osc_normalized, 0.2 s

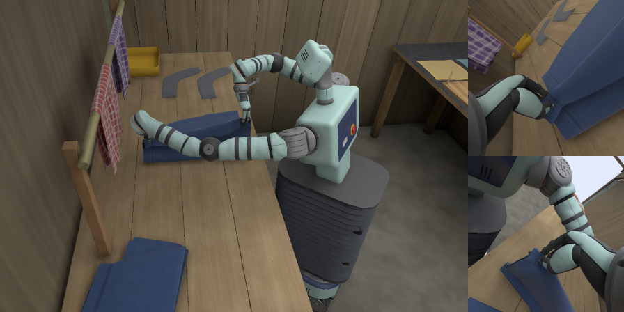R 368 129 1005, -1 0 -100, -64 77 1, 0, tips 15 40 101, 18 49 105, 2 45 105. L 707 363 889, 0 -1 -100, -71 71 -1, 0, tips 15 -38 101, 17 -51 105, 2 -47 104. Base. Camera -219 1244 1893, 37 -66 -66, -85 -52 4

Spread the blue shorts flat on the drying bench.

[0.001, -0.002, 0.000, 0.000, 0.000, 0.000, 1.00, 0.000, 0.000, 0.000, 0.000, 0.000, 0.000, 0.000, 0.000, 0.000, 0.002, -0.001, 0.000, 0.000, 0.000, 0.000, 1.00, 0.000, 0.000, 0.000, 0.000, 0.000, 0.000, 0.000, 0.000, 0.000, 0.197, -0.240, 0.001]
